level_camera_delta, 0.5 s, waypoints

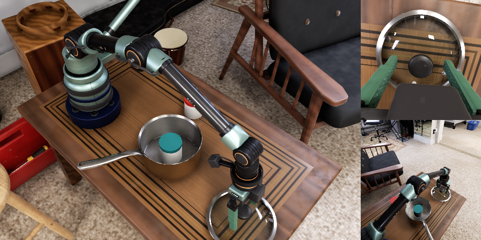R 151 786 380, 9 99 -8, -66 0 -75, 80. Camera 836, -1 75 66, 100 1 0

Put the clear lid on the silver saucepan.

R500500500500500500450
